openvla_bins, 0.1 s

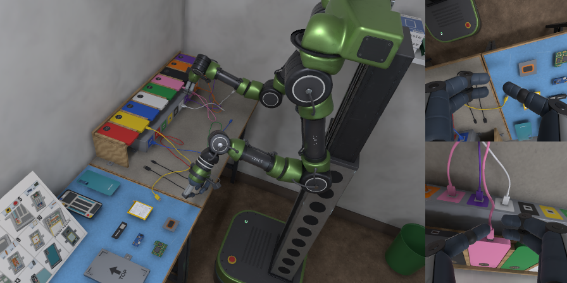R -131 -264 1648, -40 60 70, -12 72 -68, 15, tips 0 -17 129, 12 16 130, -12 16 131. L -62 191 1171, -17 71 69, -66 44 -61, 18, tips 0 18 129, 12 -17 131, -12 -17 131. Base. Camera 1063, 9 -73 -68

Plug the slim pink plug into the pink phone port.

128 127 127 126 133 123 33 128 128 128 128 128 128 128 128 128 128 128 128 128 128 128 37 128 128 128 128 128 128 128 128 128 128 128 128
